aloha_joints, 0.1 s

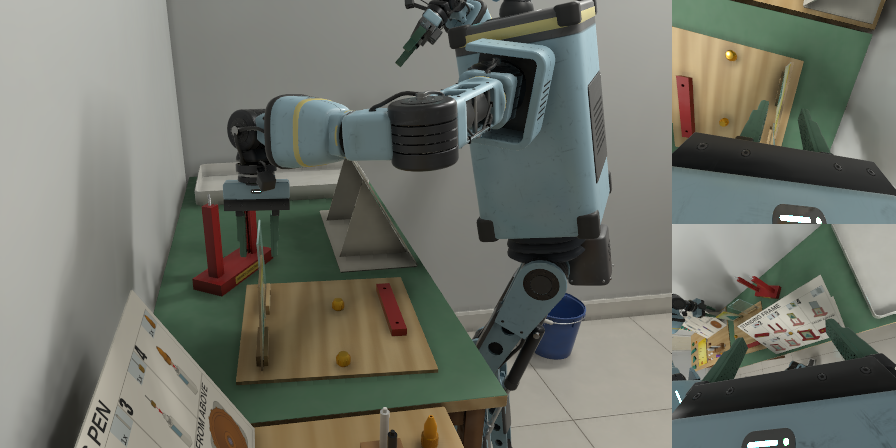R joints 75 64 -25 131 -77 81 43, 375 -210 466, 39 63 -68, 48 -76 -43, 110. L joints 108 93 -101 103 80 -90 -47, 327 593 218, -7 16 -98, 84 53 2, 43. Torso joints 496. Base. Camera -233 1371 652, 43 -82 -38, -89 -46 -1
[1.877, 1.619, -1.754, 1.800, 1.401, -1.576, -0.815, 0.39, 1.316, 1.120, -0.429, 2.281, -1.337, 1.408, 0.742, 1.00, 0.496, 0.000, 0.000, 0.000]

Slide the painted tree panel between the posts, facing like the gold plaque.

[1.873, 1.617, -1.757, 1.799, 1.399, -1.570, -0.813, 0.39, 1.316, 1.119, -0.430, 2.281, -1.338, 1.408, 0.742, 1.00, 0.496, 0.000, 0.000, 0.000]
